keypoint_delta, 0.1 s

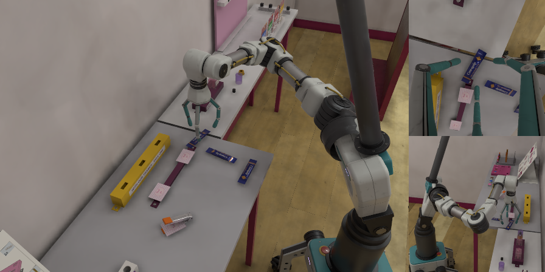R -48 898 1018, 0 100 1, 78 1 -62, 92, tips 0 -52 200, 46 26 200, -46 27 200. Base. Camera 947, -3 68 74, 100 4 0

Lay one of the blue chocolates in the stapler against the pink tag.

R500502500504501495494501504t500505500i495497500m505497500 B500500500
